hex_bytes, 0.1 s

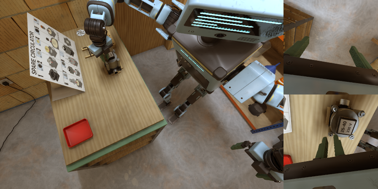R -187 664 521, 1 100 0, 66 -1 75, 17. L 420 606 2, 0 100 0, 59 0 -81, 110. Base. Camera 838, 2 91 41, 100 -3 0

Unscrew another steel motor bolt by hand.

8037FE8207FB801ADDD92800800800800800800000800800800
